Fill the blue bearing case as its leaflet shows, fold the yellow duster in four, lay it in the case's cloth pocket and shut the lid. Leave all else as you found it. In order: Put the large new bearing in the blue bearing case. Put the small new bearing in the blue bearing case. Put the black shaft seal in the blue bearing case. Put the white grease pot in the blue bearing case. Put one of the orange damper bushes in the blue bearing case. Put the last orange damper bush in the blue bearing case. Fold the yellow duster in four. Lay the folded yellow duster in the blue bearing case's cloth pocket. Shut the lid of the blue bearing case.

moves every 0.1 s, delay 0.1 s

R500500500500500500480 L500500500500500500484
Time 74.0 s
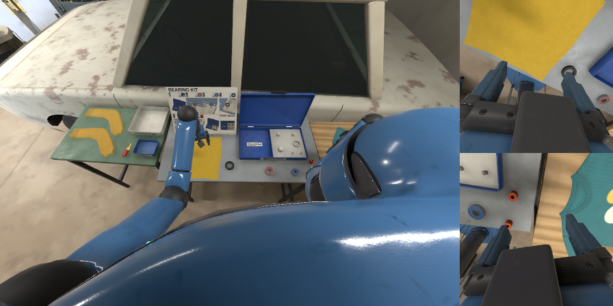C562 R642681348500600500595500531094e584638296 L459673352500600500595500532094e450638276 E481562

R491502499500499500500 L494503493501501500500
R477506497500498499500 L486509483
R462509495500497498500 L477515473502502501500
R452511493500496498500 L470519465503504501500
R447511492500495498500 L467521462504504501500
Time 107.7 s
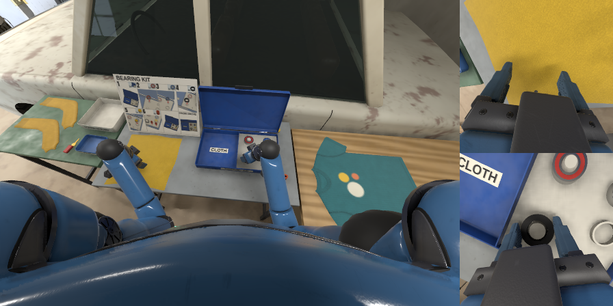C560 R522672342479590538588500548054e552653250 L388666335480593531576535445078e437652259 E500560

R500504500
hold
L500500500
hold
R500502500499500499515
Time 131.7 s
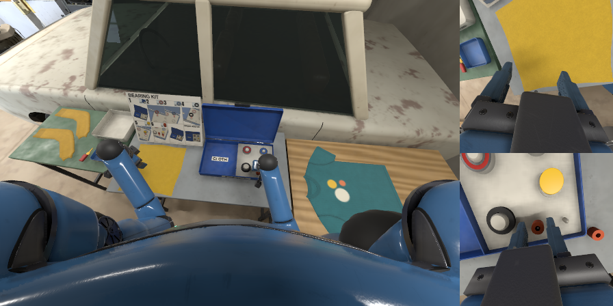C560 R540692334504595530599500486034e554653240 L388666335480593531576535445078e437652259 E500560

R511494493498483499500
R516497490498483499500
R519498489498483499500
R520499489498482499500
R520499488497482499500
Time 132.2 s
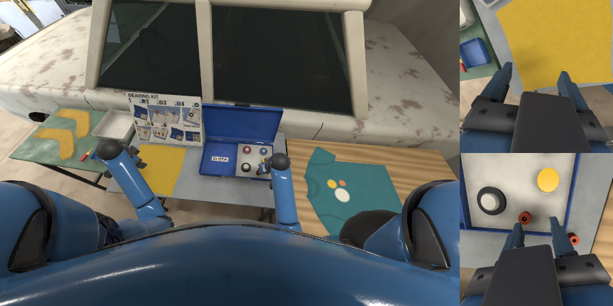C560 R547688330497596527598498518046e554653238 L388666335480593531576535445078e437652259 E500560

R520500488497483499500
R520500489498483499500
R521500489498482499500
R521500488498482499500
R521501488498483499500
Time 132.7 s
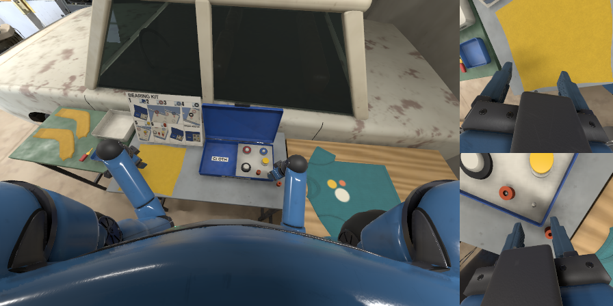C560 R558688323490597520586499550046e552653236 L388666335481593531576535445078e437652259 E500560

R518502490498483498500
R514504492497482498500
R510505494497484499500
R505506496498487499500
R502504498499491499500
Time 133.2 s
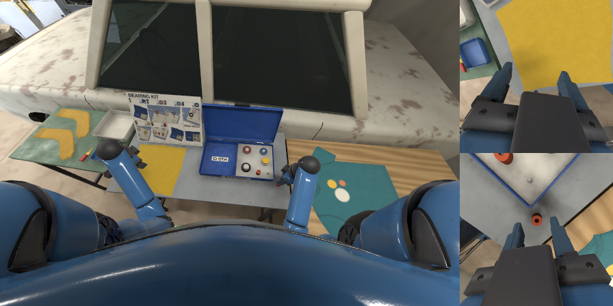C560 R566690318486598512566500575046e551653238 L388666335480593531576535445078e437652259 E500560

hold
R500500500500499500500
R500500500
hold
R500506500
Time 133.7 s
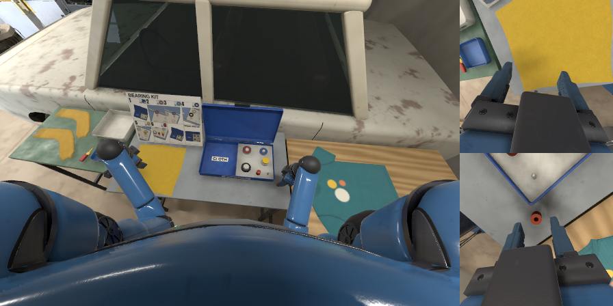C560 R567691318486598510559500581046e551653239 L388666335480593531576535445078e437652259 E500560

R499516500
R498522500
R498524499
R499522499
R499517500
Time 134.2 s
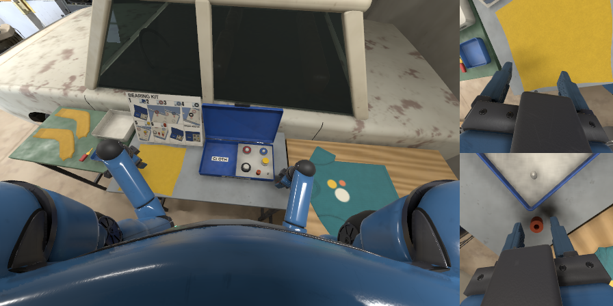C560 R566701318486598510559500581046e551653237 L388666335480593531576535445078e437652259 E500560

R500511500500500500460
R500505500500500500460
R500502500500500500460
hold
R500499500500500500470
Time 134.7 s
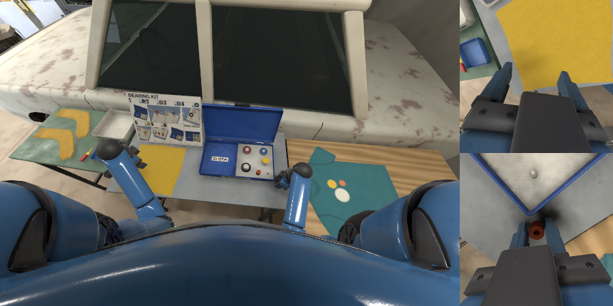C560 R566705318486598510559501581024e550653236 L388666335480593531576535445078e437652259 E500560

R500499500
hold
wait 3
R501491499
R501480500500501499500
R498469504499504499500
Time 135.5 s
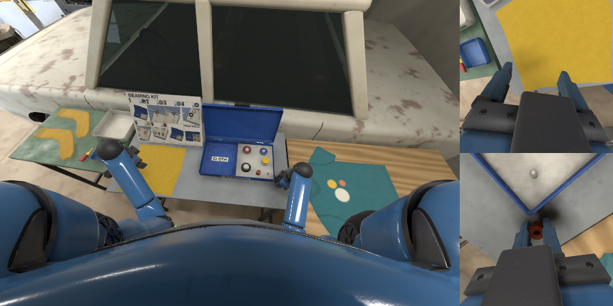C560 R566704318486598510559500581023e550653236 L388666335480593531576535445078e437652259 E500560

R494463510498506498500
R481470520499507499500
R469484527500507500500
R469497526501507502500
R476504521502507503500
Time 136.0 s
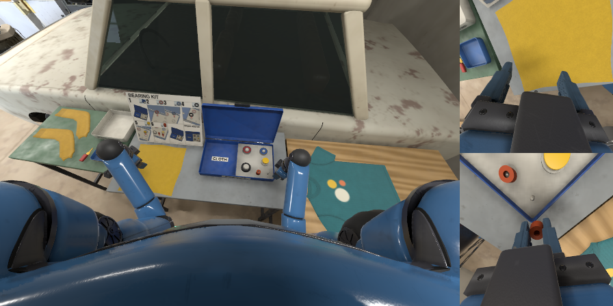C560 R559689326490599510567500574023e553653244 L388666335480593531576535445078e437652259 E500560

R487504511
R496501503
hold
hold
hold
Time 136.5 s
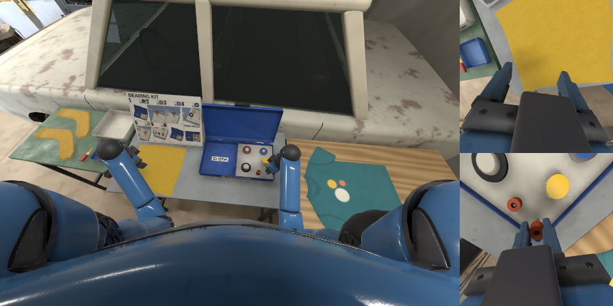C560 R552690332488598513572500570023e553653248 L388666335480593531576535445078e437652259 E500560

hold
R500502500
R500505499
R500510499
R500513500
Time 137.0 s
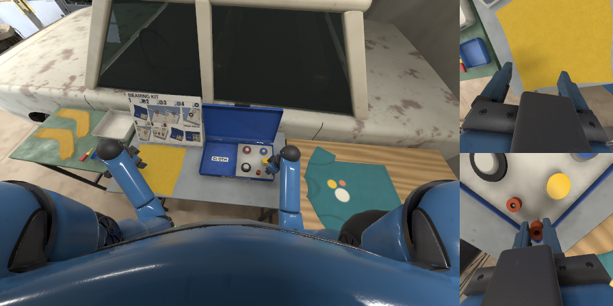C560 R552692331488598512572500570023e553653247 L388666335480593531576535445078e437652259 E500560

R500515500
R500515500
R500512500
R500509499
R500505499
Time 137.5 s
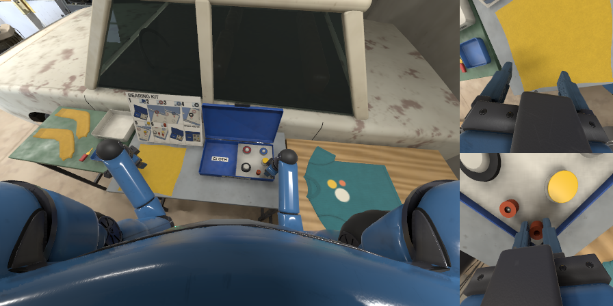C560 R552699332488598513572500570023e553653246 L388666335480593531576535445078e437652259 E500560

hold
hold
R500500500500501500515 L513504504499503500500
R500500500500501500511 L526508508498507500500
R500500500500500500500 L536510511497510499500
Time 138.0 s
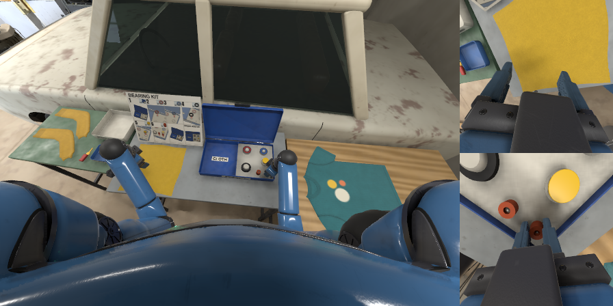C560 R552700331488598513572500569023e553653245 L392667336482593531574534442078e438652259 E500560

L541512513496511499500
L544513515496512499500
R500498500 L544513515496513499500
R500486500 L544513514496513498500
R500472500 L544513514496513498500
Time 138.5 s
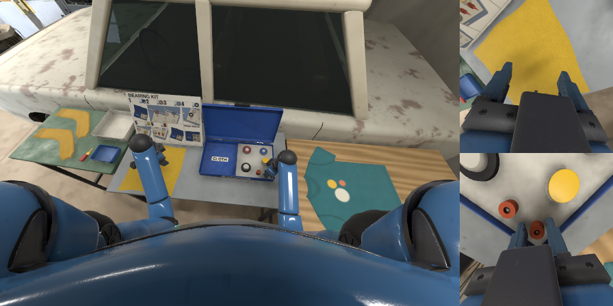C560 R552699331488598513572500569034e553653245 L415674344489596527559528425078e441652258 E500560

R500464500 L544513514496512498500
R500464500 L544513514496512498500
R500477500 L543513514496513499500
L542512514496512499500
L537511512497510498500
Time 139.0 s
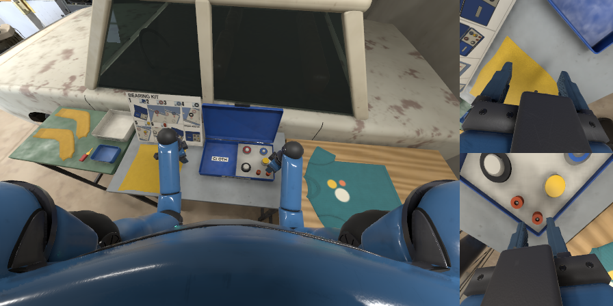C560 R552684331488598513572500569034e554653249 L439682352497598521540520411078e444651263 E500560

L530508509498509498500
L517504504
L505501501
L499500500500500500500
hold
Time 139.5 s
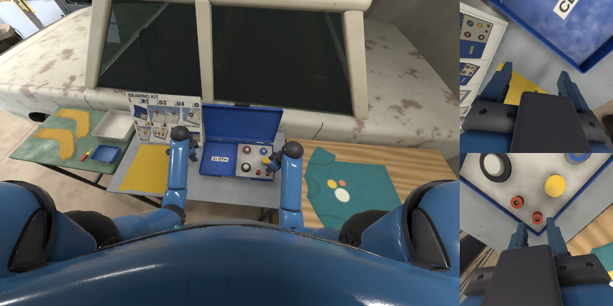C560 R552684331488598513572500569034e553653249 L450685355500598518531517407078e446650268 E500560

B500501500
B500504500
B499509499
R499499500 B499515498
B499522497
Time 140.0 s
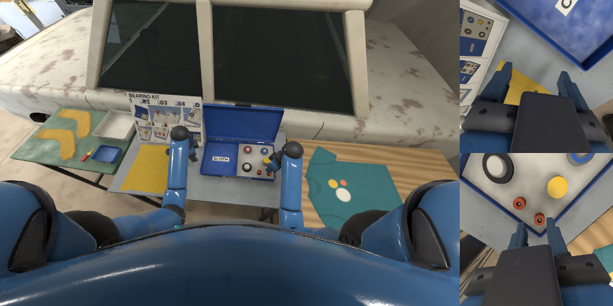C561 R552684331488598513572500569034e553653249 L449685355500598518531517406078e446650268 E500560

B499528497
B498534497
L499500500 B498539496
B498543495
B497547494
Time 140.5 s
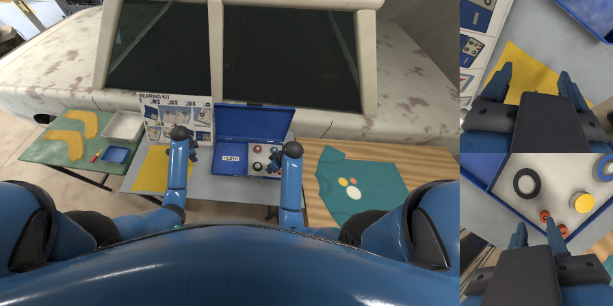C560 R552684331488598513572500569034e556653249 L449685355500598518531517406078e448650268 E500560

B497551494
B497554494
B497557494
B497559493
B497560493
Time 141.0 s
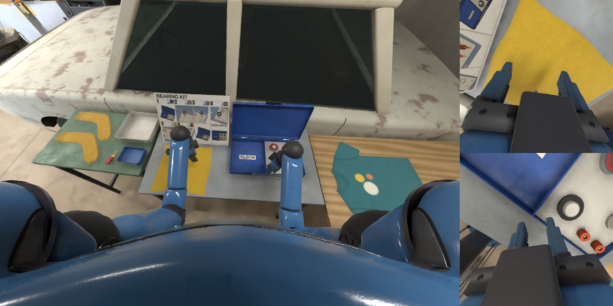C560 R552684331488598513572500569034e557653250 L449685355500598518531517406078e449650268 E500560

B497560493
B497560493
B497559494
B497557494
B497554494
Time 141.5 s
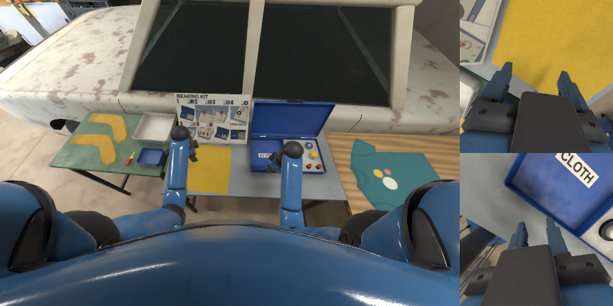C560 R552684331488598513572500569034e557653249 L450685355500598518531517406078e450650268 E500560

B498551494
B498548494
B498544495
B498539496
B498534496
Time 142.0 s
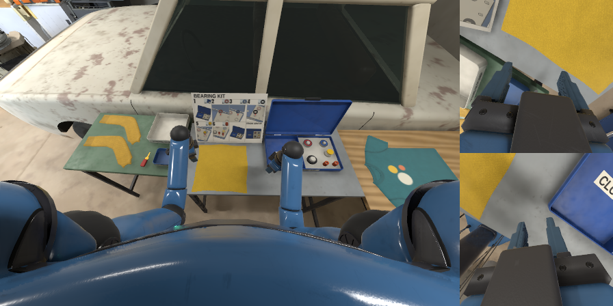C560 R552684331488598513572500569034e556653249 L450685355500598518531517406078e449650268 E500560

B498528497
B498522498
B499516498
B500510498
hold
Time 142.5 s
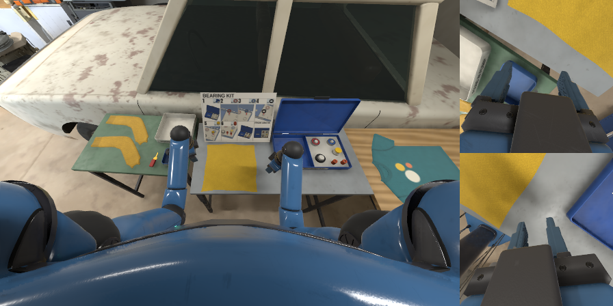C560 R552684332488598513572500569034e555653249 L450685355500598518531517406078e447650268 E500560

hold
hold
hold
hold
hold
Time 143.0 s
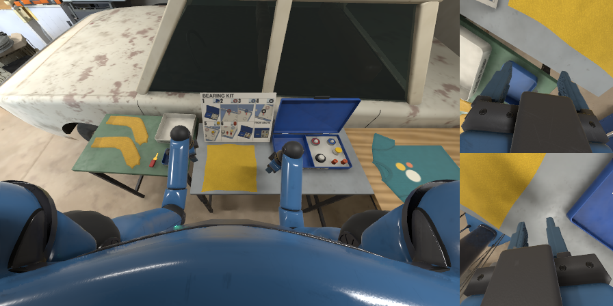C560 R552684331488598513572500569034e553653249 L449685355500598518531517406078e446650268 E500560

hold
hold
hold
R495502509500496499513 L511504509498504500464
R489505519499491498500 L521508519496508501500
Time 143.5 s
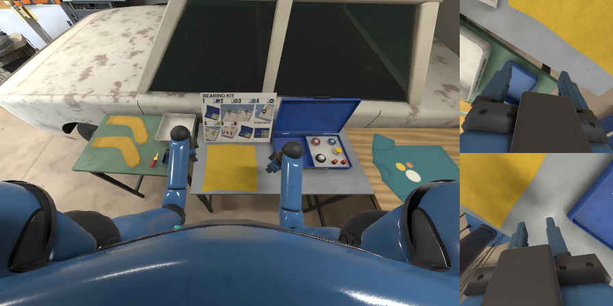C560 R552684332488598513572500570034e553653249 L450685355500598517530516406078e446650268 E500560

R485506528498487497500 L529512528494511501500
R483508533498485497500 L533515533493512501500
R482508534499484497500 L536515534494513501500
R482508533499484497500 L536514532494514501500
R482507532499484497500 L531511527494512501500
